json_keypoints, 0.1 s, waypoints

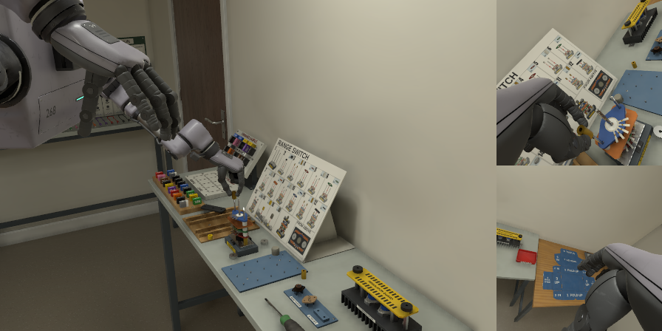R 325 -310 599, 0 0 -100, 100 0 0, 96, tips 15 -12 123, 26 105 124, 5 106 125, -16 106 122, -40 102 103. L 330 486 173, 5 1 -100, -100 -2 -5, 2, tips 15 -35 124, 22 -59 125, 5 -45 66, -12 -41 59, -27 -39 54. Base. Camera 554 -887 752, -12 94 -33, 99 11 -4
{"right": {"points": [325.2, -310.3, 718.8, 267.1, -310.3, 598.8, 383.1, -310.2, 598.8], "thumb": [15.0, -12.0, 123.1], "index": [25.9, 105.4, 124.4], "middle": [5.0, 106.3, 125.3], "ring": [-16.1, 106.2, 121.7], "little": [-39.7, 102.0, 103.2]}, "left": {"points": [323.4, 484.9, 292.3, 318.7, 486.0, 171.9, 340.5, 486.5, 173.1], "thumb": [15.1, -35.0, 123.7], "index": [21.5, -59.0, 125.1], "middle": [5.0, -44.5, 66.4], "ring": [-11.5, -41.0, 59.3], "little": [-27.4, -38.8, 53.9]}, "base": [0.0, 0.0, 0.000]}

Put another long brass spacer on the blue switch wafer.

{"right": {"points": [324.9, -310.5, 719.3, 266.8, -310.5, 599.3, 382.8, -310.5, 599.3]}, "left": {"points": [326.3, 486.3, 265.2, 320.5, 486.4, 145.0, 340.5, 486.8, 145.7], "thumb": [16.1, -39.3, 122.6], "index": [21.6, -54.8, 123.9], "middle": [5.0, -44.5, 66.3], "ring": [-11.4, -41.1, 59.3], "little": [-27.2, -38.8, 53.8]}, "base": [0.2, 0.1, 0.000]}
